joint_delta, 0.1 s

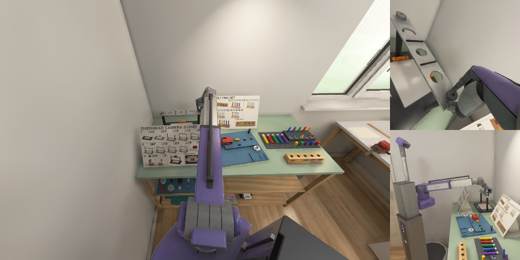R joints 53 95 225 22 -65 -38, 579 -588 1045, 0 0 -100, 94 -34 0, 7, tips 14 28 123, 16 65 123, 7 34 81, -8 30 75, -17 32 65. Torso joints 683. Base. Head -49 44. Camera 10 107 1668, 48 -54 -69, -75 -66 0

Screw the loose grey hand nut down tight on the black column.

R500500500499500501507t499495499i500504500m500500500r500500500l500500500 B500500500
